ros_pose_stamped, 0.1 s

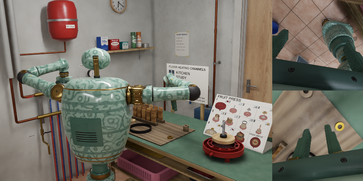R 380 -424 191, 6 -14 -99, -92 -40 0, 28. L 361 376 295, 0 0 -100, 0 -100 0, 110. Base. Camera -1390 -565 714, 95 22 -21, 22 -98 -3
right_pose: {position: {x: 0.3801, y: -0.4245, z: 0.1908}, orientation: {x: 0.833, y: -0.548, z: 0.063, w: 0.041}}
right_gripper: {position: 0.0284}
left_pose: {position: {x: 0.3608, y: 0.3759, z: 0.2953}, orientation: {x: -1.000, y: 0.000, z: 0.000, w: 0.000}}
left_gripper: {position: 0.1100}
base: {forward: 0.0000, left: 0.0000, turn_left: 0.000}

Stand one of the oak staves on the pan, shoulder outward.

right_pose: {position: {x: 0.4036, y: -0.3969, z: 0.1860}, orientation: {x: 0.788, y: -0.613, z: 0.052, w: 0.037}}
base: {forward: 0.0001, left: 0.0001, turn_left: 0.000}
